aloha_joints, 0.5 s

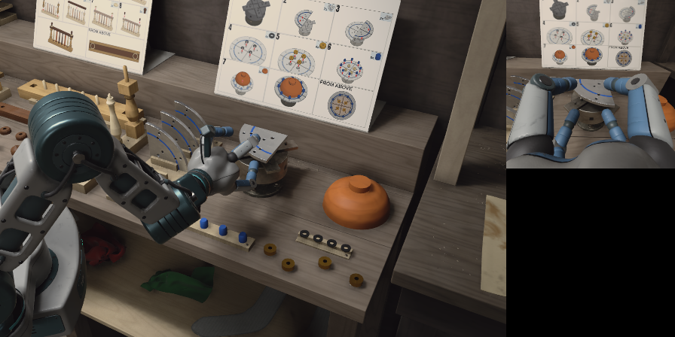R joints 91 -101 35 122 -53 -42 85, 533 134 159, 68 72 -14, 46 -57 -68, 69, tips 0 -45 158, 44 0 158, 0 44 158, -44 0 158. Torso joints 572. Base. Camera 306 -744 786, 22 77 -60, 96 -28 0
[1.592, -1.762, 0.609, 2.126, -0.931, -0.736, 1.487, 0.43, 0.000, -0.045, 0.158, 0.044, 0.000, 0.158, 0.000, 0.044, 0.158, -0.044, 0.000, 0.158, 0.572, 0.000, 0.000, 0.000]

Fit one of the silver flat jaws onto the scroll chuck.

[1.168, -1.639, 0.180, 1.811, -0.247, 0.455, 1.938, 0.71, 0.000, -0.067, 0.158, 0.066, 0.000, 0.157, 0.000, 0.066, 0.157, -0.066, 0.000, 0.158, 0.572, 0.000, 0.000, 0.000]
